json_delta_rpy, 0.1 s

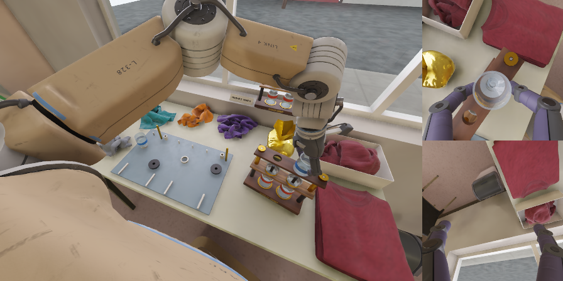R 460 -432 370, 40 -10 -91, 26 97 0, 126, tips 0 -74 146, 0 74 147. L 473 -26 226, 21 -27 -94, -78 -62 0, 43, tips 0 30 145, 0 -30 146. Base. Head 36 48. Camera 92 44 626, 54 39 -74, 59 -81 0

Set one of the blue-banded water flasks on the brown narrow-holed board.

{"left": {"grip": 0.32, "thumb": {"thumb_x": 0.0, "thumb_y": 17.5, "thumb_z": 4.8}, "index": {"index_x": 0.0, "index_y": -25.9, "index_z": 7.7}}}
